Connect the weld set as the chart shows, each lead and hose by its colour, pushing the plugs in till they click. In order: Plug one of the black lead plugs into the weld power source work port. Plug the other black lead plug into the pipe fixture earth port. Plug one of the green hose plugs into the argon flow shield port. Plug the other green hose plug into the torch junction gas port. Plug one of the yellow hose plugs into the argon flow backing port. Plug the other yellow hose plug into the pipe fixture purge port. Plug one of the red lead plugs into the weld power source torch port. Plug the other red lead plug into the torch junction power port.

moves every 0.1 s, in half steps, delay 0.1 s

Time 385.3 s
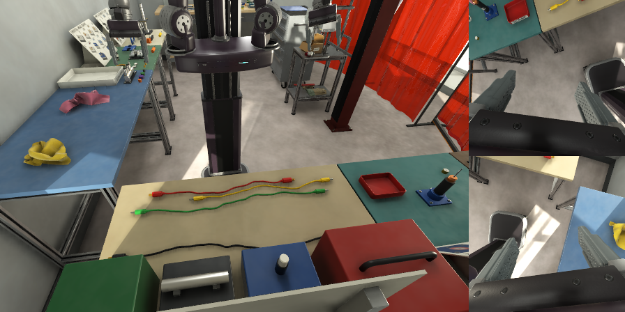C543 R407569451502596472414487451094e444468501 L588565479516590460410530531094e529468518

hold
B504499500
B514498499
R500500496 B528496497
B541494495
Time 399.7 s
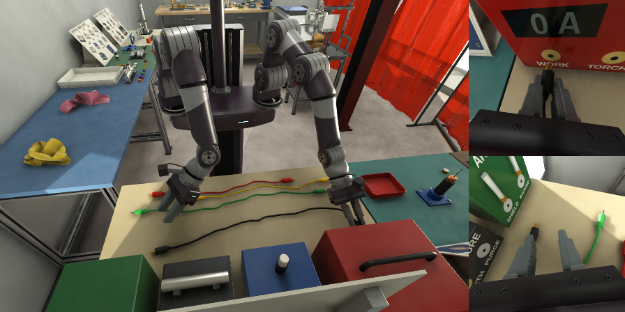C543 R448639337442570459442500582036e467539394 L596653336532564430406530485019e558562416

L498496502
hold
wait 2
L498496500
hold
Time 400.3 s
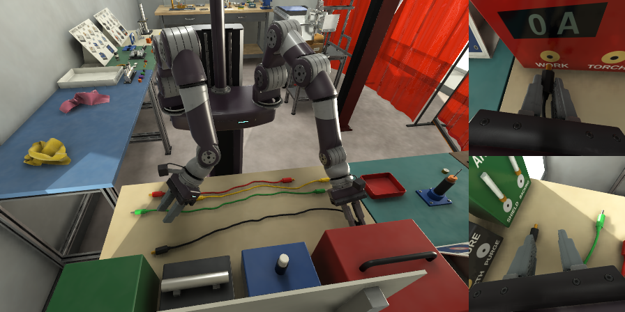C543 R448639337442570459442500582036e467539394 L596653336531564430406530487019e558562416

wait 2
L498498500
L500498496
L500498494
L500498494
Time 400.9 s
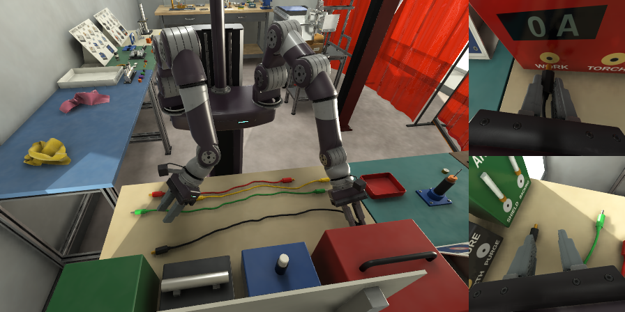C543 R448639337442570459442500582036e467539394 L596653335531564429406530487019e558563416

L500498494
L500496494
L500496492
L500498492
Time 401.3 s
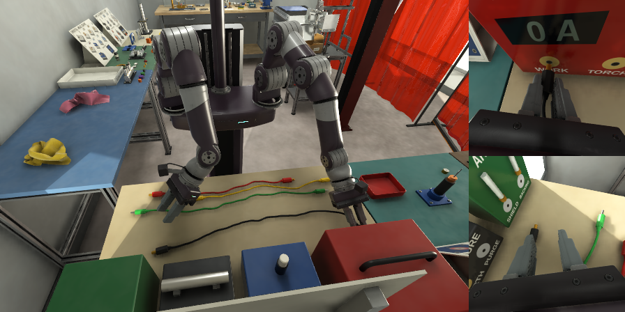C543 R448639337442570459442500582036e467539394 L596653333531564430406530487019e558563415

L500498492
L500496492
L500496492
L500496490
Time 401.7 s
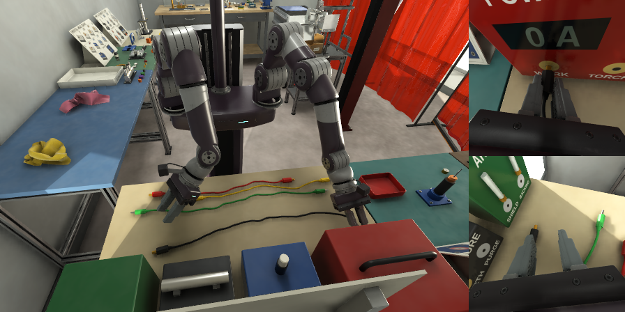C543 R448639337442570459442500582036e467539394 L597653331531564430406530487019e559564413

L500496488
L500496486
L500496486
L500498484
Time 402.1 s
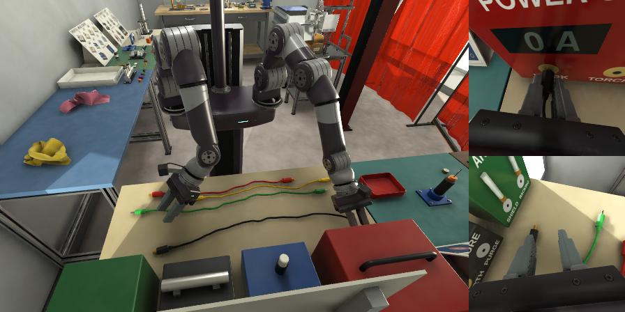C543 R448639337442570459442500582036e467539394 L597653330531565430406530487019e559565412

L502498482
L502498478
L502498480
hold
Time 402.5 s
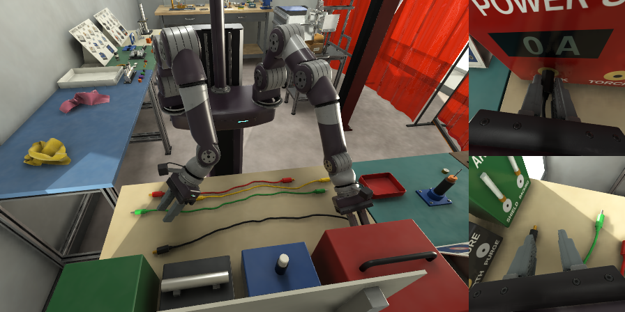C543 R448639338442570459442500582036e467539394 L597653328531565430406530487019e559566411

L500496486
L500496490
L500496496
L498496500
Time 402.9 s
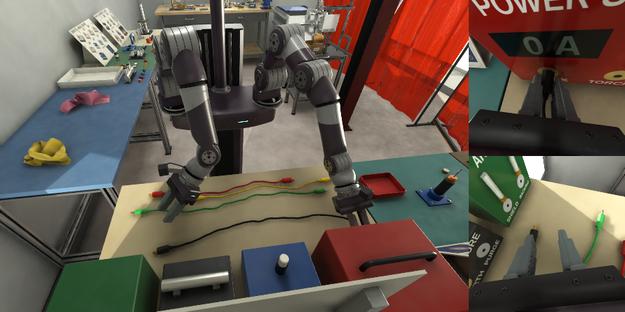C543 R448639337442570459442500582036e467539394 L597653328530565430406530487019e559565412

L498496504
L496496506
hold
hold
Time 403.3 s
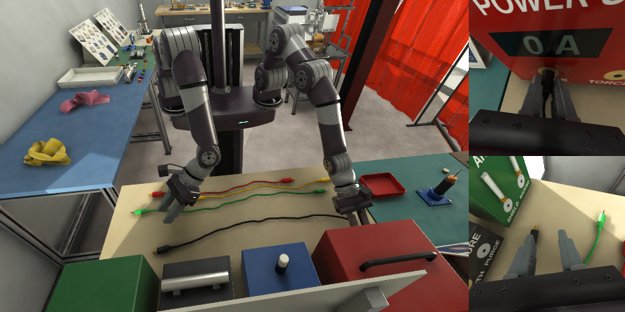C543 R448639337442570459442500582036e467539394 L597653328531564430406530487019e559565412

L498496504
hold
hold
hold
L498496502
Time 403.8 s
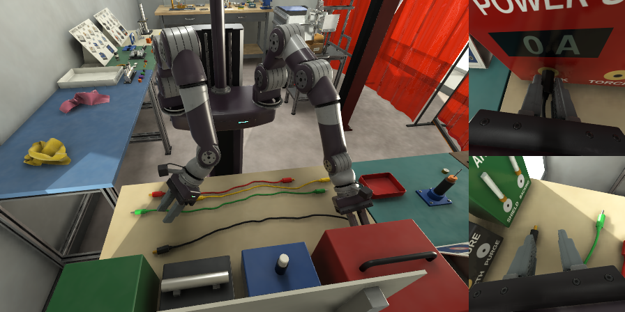C543 R448639337442570459442500582036e467539394 L597653328530564429406530487019e559565412

hold
hold
hold
L498496504500500500517
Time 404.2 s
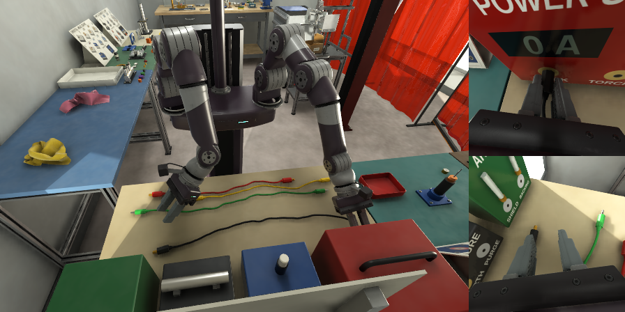C543 R448639337442570459442500582036e467539394 L597653328531564430406530487019e559565412

hold
hold
hold
hold
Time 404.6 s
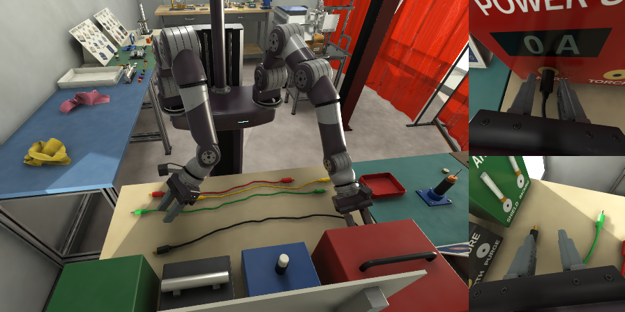C543 R448639337442570459442500582036e467539394 L597653329531564430406530487036e559565412

R510502500500502500500 L494490514
R526504501500504500500 L489478534
R544506499498504500500 L481466556496496504500
R556510499498506500500 L473460571494488510500
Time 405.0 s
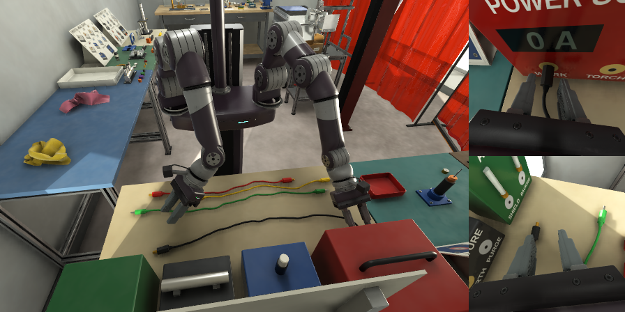C543 R451640337441570460443499582036e469540394 L596651332531564430406530487036e558562414

R566516497498508500500e524518498 L466460581492478514500e471442547
R570524497500508500500 L462462585492470518500
R568532495498508502500 L460464583492468518500
R562538495498508502500 L461470577492466516500
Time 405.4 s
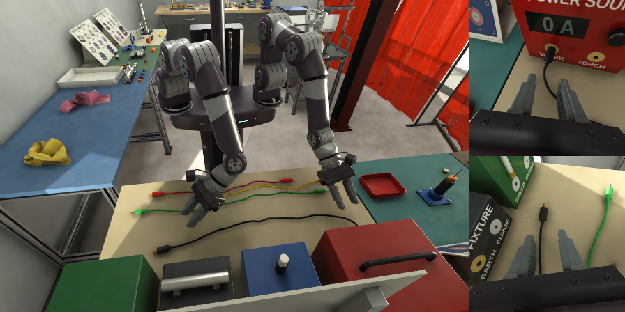C543 R466644336438570464449500586036e478547393 L588642351536563431407518468036e552550425

R544538495498508500500 L463472567494464514500
R520536496498506500500 L465474559496462512500
R504524498 L463476551496462510500
R500508500500500498500 L463480547498462508500
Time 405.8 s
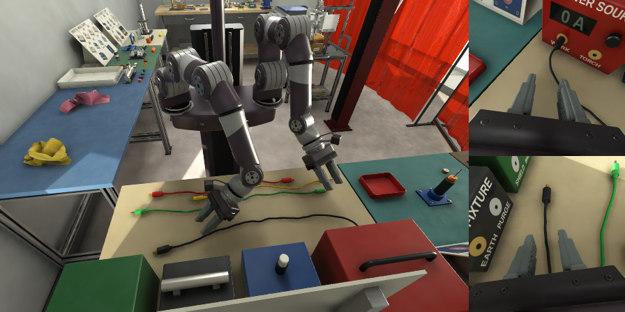C543 R474652335435569467454500589036e485559391 L581636365547564439417508444036e544541434

L461482543500462508500
L461486539502462510500
L459492535504462510500
L457496533506462508500
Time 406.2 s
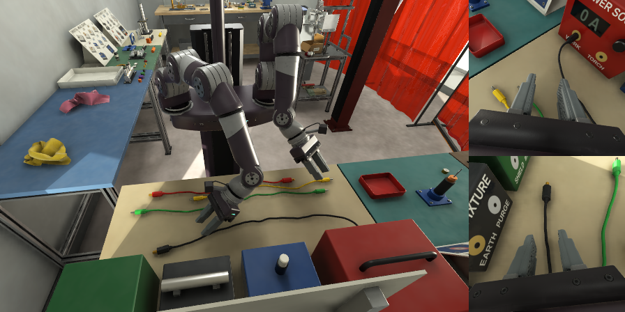C543 R475653335436569467454500589036e486560390 L574633372557566451433503426036e538534434

L459502529506462508500
L464510525504464510500
L476516518502470510500
R498498502 L488516512500476508500
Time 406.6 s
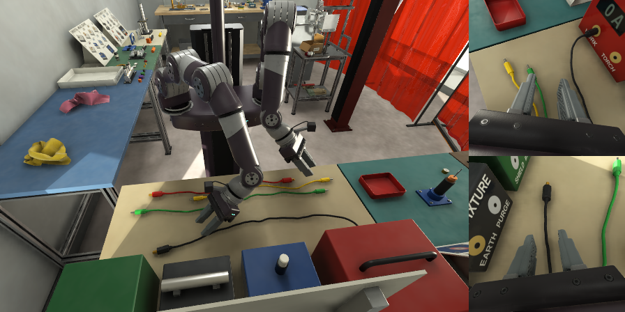C543 R475653335436569466454500589036e486560390 L566633378563571469455501411036e532531429

L496510506500486504500
hold
hold
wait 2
R486500496500502500495
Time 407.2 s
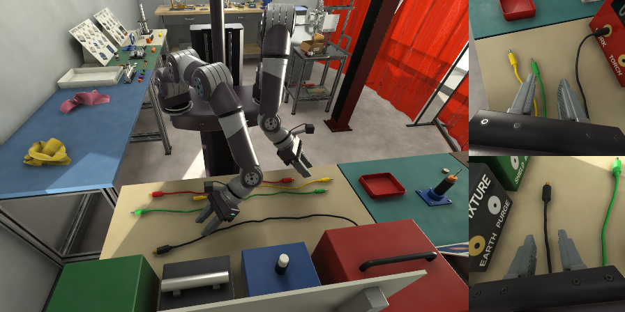C543 R475653335436569466454500589036e485560390 L564636380564573477465500406036e531533425

R470502489500504500500
R456504483500506500500
R448504481498508500500
R444506479498510500500
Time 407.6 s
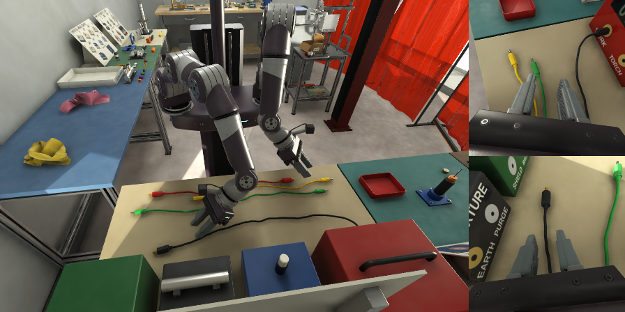C543 R469653333435569468456500590031e482560388 L564636380564573477465500406036e531533425

R442506479500510500500
R442508479500510502500
R444512479500512502500
R450514483498514500500
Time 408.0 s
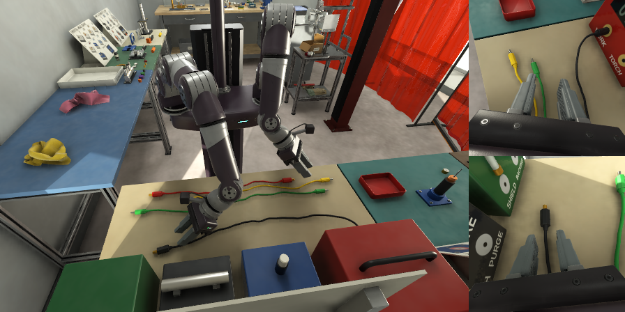C543 R457655328433569473463500593031e476563383 L564636380564573477465500406036e531533425

R454516485498512500500
R464518487498508502500
R474520491
R484518496500500500500
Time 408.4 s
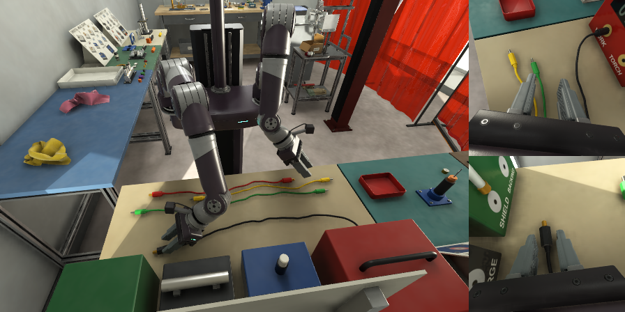C543 R447659324430568479471500596031e471568379 L564636380564573477465500406036e531533425

R492516498
R498510500
R500504502
L500500502
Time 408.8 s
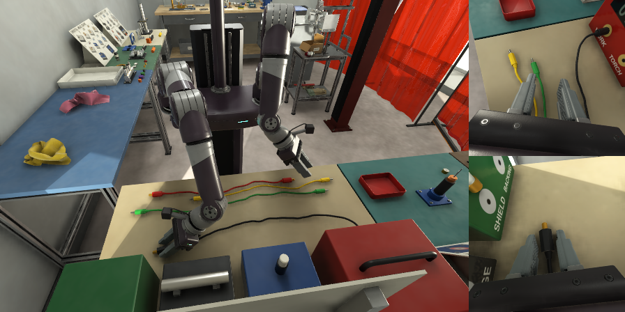C543 R445663323430568479472500596031e469572378 L564636380564573477465500406036e531533425

hold
R500500502500500500469
hold
hold
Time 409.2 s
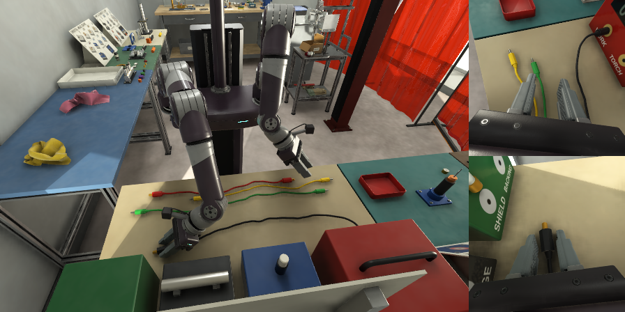C543 R445663323430568479472500596031e470572378 L564636380564573477465500406036e531533425

hold
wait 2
R500484504
R502470504502496500500
R508462502502486500500
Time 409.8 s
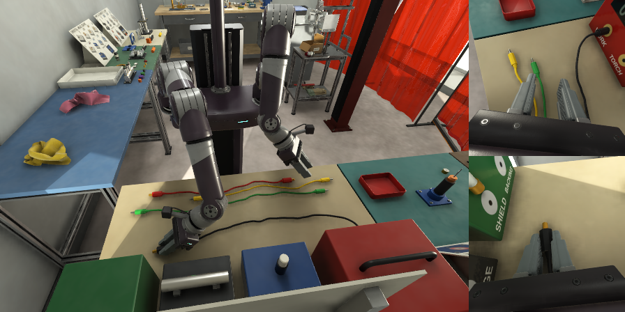C543 R445662323430568479471500596019e470571378 L564636380564573477465500406036e531533425

R512464502502476502500
R518464502502470504500
R524468502502466504500
R530470503502462504500
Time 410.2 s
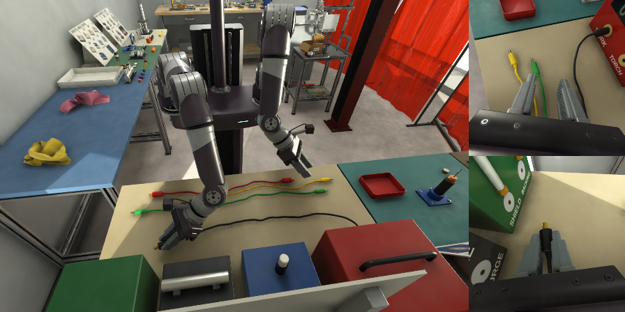C543 R448654323433567469456498590019e470562381 L564636380564573477465500406036e531533425

R534474505504462504500
R536480507504464504500
R538484505502464504500
R542488505502464504500
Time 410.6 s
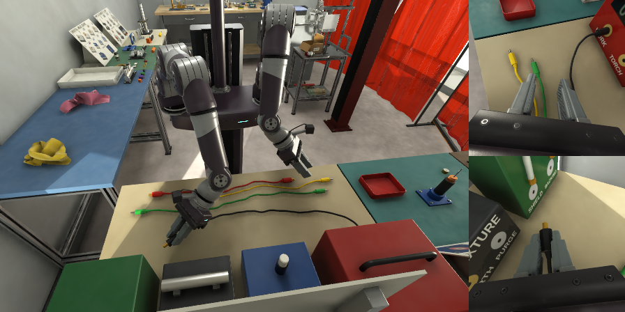C543 R455649323442566453433495574019e472554387 L564636380564573477465500406036e531533425

R544490505504464502500
R544494505504464502500
R544498505504462504500
R544500503502462504500
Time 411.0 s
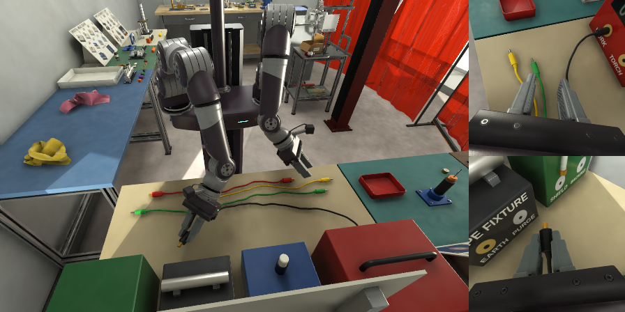C543 R466647324457566438414491550019e474550391 L564636380564573477465500406036e531533425

R544502499502462502500
R542506497502462502500
R540506497502462504500
R536508495504462504500
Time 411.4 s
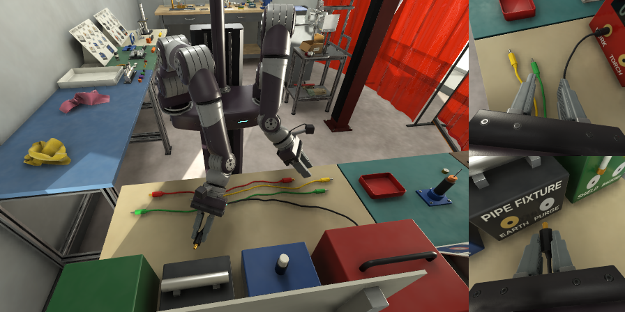C543 R475649324473566430404487524019e475550393 L564636380564573477465500406036e531533425

R532510491504464502500
R526512489502466502500
R522510486502468502500
R514510486502474500500
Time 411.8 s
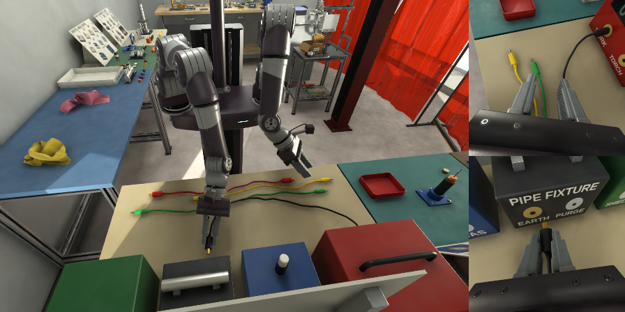C543 R482651321490567426401483498019e473551393 L564636380564573477465500406036e531533425

R508508486502482500500
R502502490
R500498496
hold
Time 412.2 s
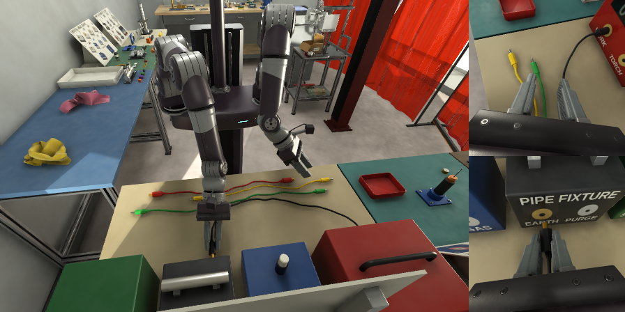C543 R484653319498568426402483488019e471553392 L564636380564573477465500406036e531533425

hold
hold
hold
R498498504
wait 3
R500498500
R502496496
